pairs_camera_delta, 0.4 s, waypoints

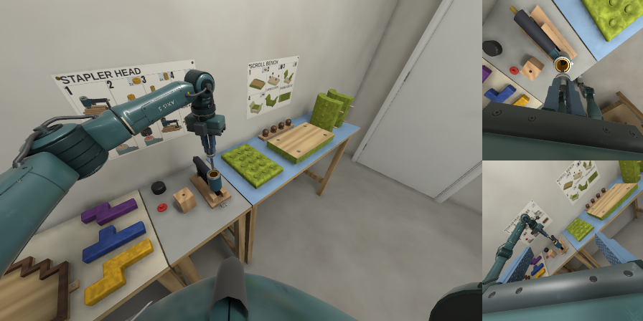R 346 10 107, -41 -33 85, 87 14 47, 110. L -107 -38 550, 1 78 63, 96 17 -22, 12. Base. Head -3 40. Camera 591, 0 -77 -64

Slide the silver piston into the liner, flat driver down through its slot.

R: position x=+0 y=+0 z=+0 | L: position x=-1 y=+39 z=+32 rotation rx=+0.2 ry=+0.0 rz=-0.1 grip=-7
